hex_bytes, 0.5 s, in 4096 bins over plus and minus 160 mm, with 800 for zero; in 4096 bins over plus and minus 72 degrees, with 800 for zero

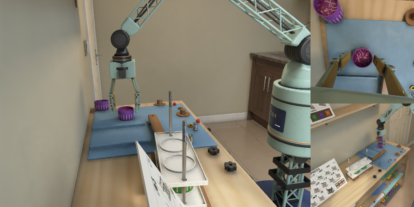R -160 427 1199, 0 100 0, 100 0 8, 96. Camera 486, -1 32 95, 100 3 0

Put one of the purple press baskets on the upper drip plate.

800800800800800800985
